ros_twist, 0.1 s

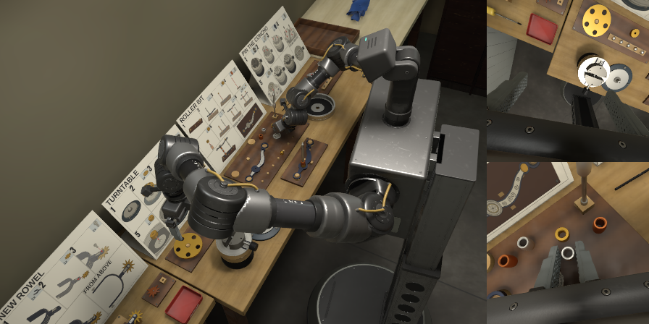R 541 -436 879, 53 -37 -77, -57 -82 0, 23. L 549 315 1230, 0 0 -100, 0 -100 0, 110. Base. Camera 34 868 2261, 32 -58 -75, -93 -36 -12

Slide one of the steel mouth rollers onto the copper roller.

right_twist: {linear: {x: 0.000, y: 0.000, z: 0.000}, angular: {x: 0.00, y: 0.00, z: 0.00}}
right_gripper: {position: 0.000}
left_twist: {linear: {x: 0.000, y: 0.000, z: 0.000}, angular: {x: 0.00, y: 0.00, z: 0.00}}
left_gripper: {position: 0.110}
cmd_vel: {linear: {x: 0.000, y: 0.000}, angular: {z: 0.00}}
